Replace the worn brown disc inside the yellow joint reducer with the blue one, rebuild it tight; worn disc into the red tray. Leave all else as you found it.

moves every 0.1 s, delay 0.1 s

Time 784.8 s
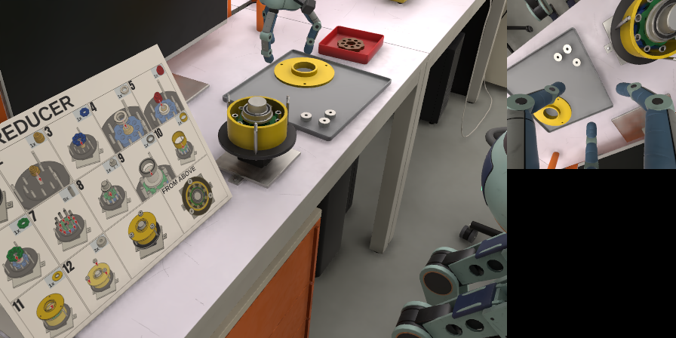C540 R515629509500600499400500505082t500449647i542524647m458524647e575514472

R518521554501499499500i498499500m502499500
R519521555t500509499i492496499m507496499
R518521554501500500500t500504500i503502500m496502500
R518521554
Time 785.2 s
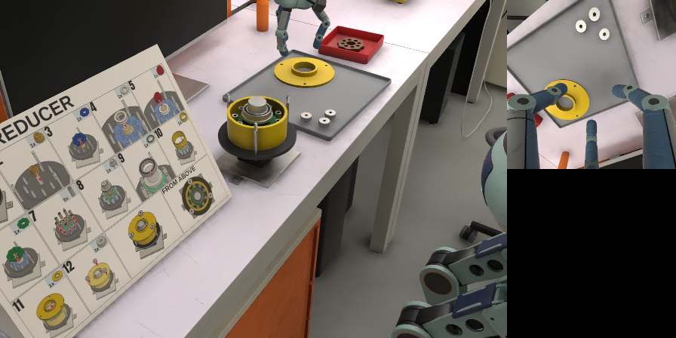C540 R523638532500600499400500504071t500453646i536521646m464521646e574522484

R517521552
R515522544
R512523534
R507523520
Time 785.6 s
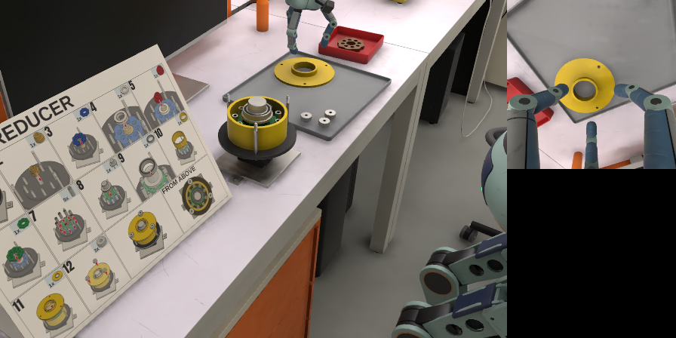C540 R530648553500600499400500504077t500453647i540523646m460523646e574533497

R503521509
R500513502
hold
hold
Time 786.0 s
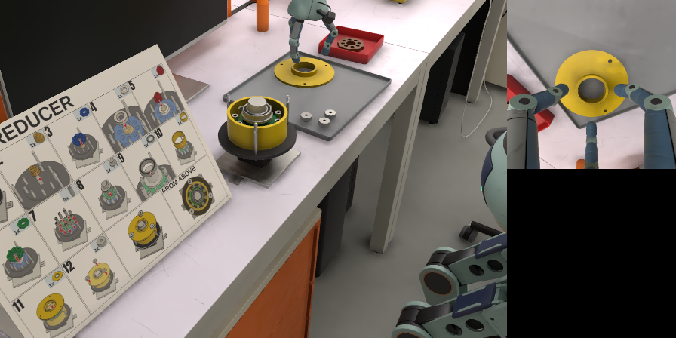C540 R531655557500600500400500504077t500453647i540523646m459523646e574540502

R500500500
R500502500
R500511500
R500521499
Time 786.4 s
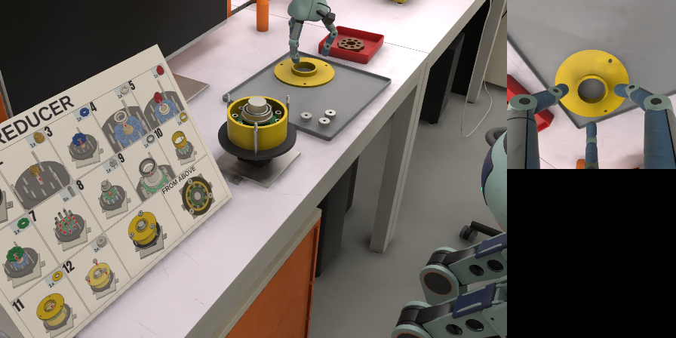C540 R531655557500600500400500504077t500453647i540523646m459523646e574540502

R500523499
R499519500
R500511500
hold
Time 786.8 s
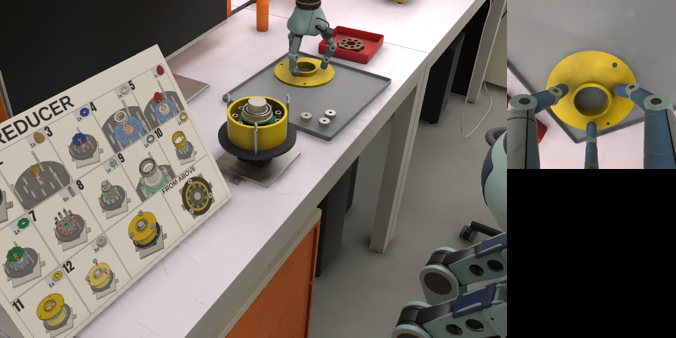C540 R531664557500600500400500504077t500453647i540523646m459523646e572545504

hold
hold
Rt500505500i496497500m504498500
hold
Rt500505500m504497500
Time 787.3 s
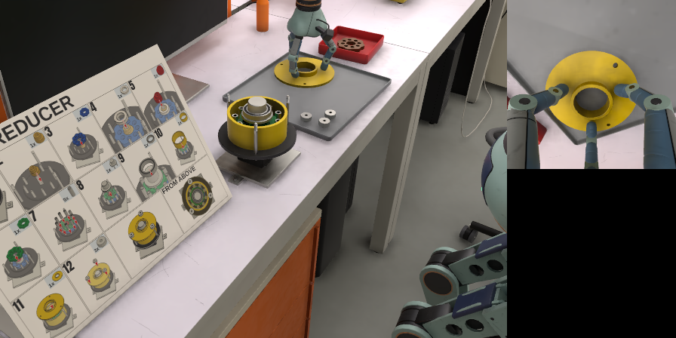C540 R531665557500600500400500504076t500454647i540523646m460523646e572546504

Rt500505500i496498500m504498500
Rt500505500i496498500m504498500
Rt500505500i496498500m504498500
Rt500505500i496498500m504498500
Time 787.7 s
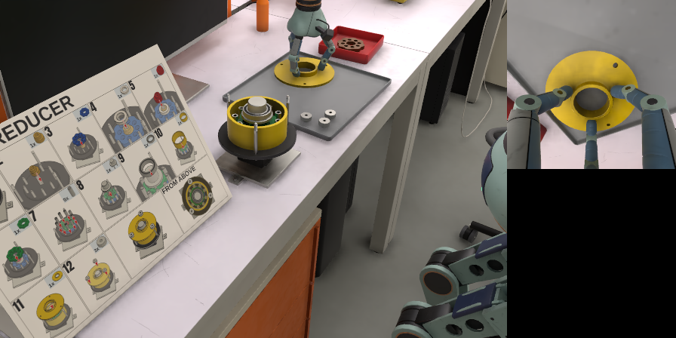C540 R531665557500600500400500504064t500461647i535520646m465521646e572546504

Rt500502499i498499500m502499500
Rt500506498i493496498m507496498
Rt500510497i487492497m513492497
Rt500512497i485491496m515491496
Rm514492496
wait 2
R499486498
R498472494
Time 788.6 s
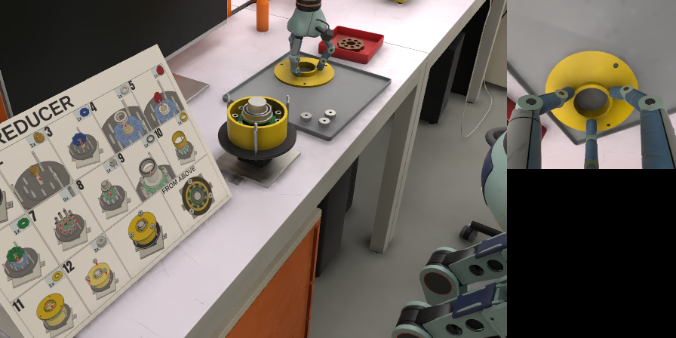C540 R531664557500600500400500504060t500463646i533519646m467519646e572546504

R494466483
R490467469
R486468458
R484469451
